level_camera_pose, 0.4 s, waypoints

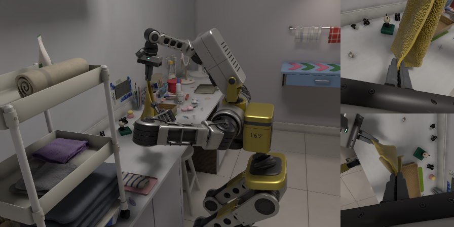R -130 377 1420, -17 98 8, -91 -19 36, 2. L -122 601 1332, -40 52 76, 90 8 42, 3. Base. Camera 1492, -2 37 93, 100 6 0
R468594605483598508409481536002 L469650583460552576590508542003 B500500500

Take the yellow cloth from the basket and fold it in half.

R470595606485599506408484536000 L468647576469564571594512531000
